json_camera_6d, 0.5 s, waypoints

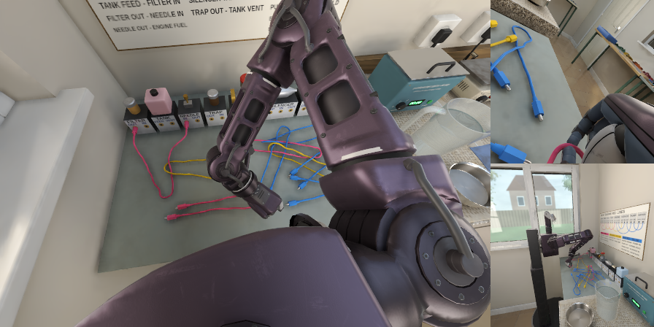R 65 114 484, 14 47 87, 82 43 -37, 0, tips 16 32 90, 16 45 92, 6 38 53, -9 36 46, -18 36 42. Base. Head -19 62. Camera 522, 0 -47 -88
{"arm": {"position": [0.065, 0.114, 0.484], "rotation": [0.549, -0.769, 0.328, 0.824, 0.432, -0.366], "gripper": 0.000, "thumb": [0.016, 0.032, 0.090], "index": [0.016, 0.045, 0.092], "middle": [0.006, 0.038, 0.053], "ring": [-0.009, 0.036, 0.046], "little": [-0.018, 0.036, 0.042]}, "base": [0.000, 0.000, 0.000], "head": [-0.339, 1.084]}

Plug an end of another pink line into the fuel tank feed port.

{"arm": {"position": [0.080, 0.121, 0.496], "rotation": [0.548, -0.770, 0.327, 0.823, 0.424, -0.379], "gripper": 0.000, "thumb": [0.016, 0.042, 0.085], "index": [0.018, 0.035, 0.085], "middle": [0.006, 0.038, 0.052], "ring": [-0.009, 0.036, 0.046], "little": [-0.018, 0.035, 0.043]}, "base": [0.000, 0.000, 0.000], "head": [-0.337, 1.083]}
